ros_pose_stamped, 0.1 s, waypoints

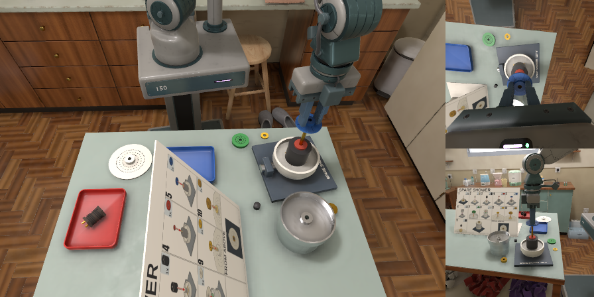R 523 244 189, 1 0 -100, -2 100 0, 23. Base. Camera 892 -24 627, -59 13 -80, 20 98 1
pose: {position: {x: 0.5228, y: 0.2436, z: 0.1889}, orientation: {x: -0.012, y: 1.000, z: 0.000, w: 0.005}}
gripper: {position: 0.0231}
base: {forward: 0.0000, left: 0.0000, turn_left: 0.000}

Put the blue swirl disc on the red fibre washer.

pose: {position: {x: 0.5224, y: 0.2435, z: 0.1583}, orientation: {x: -0.010, y: 1.000, z: 0.000, w: 0.005}}
gripper: {position: 0.0191}
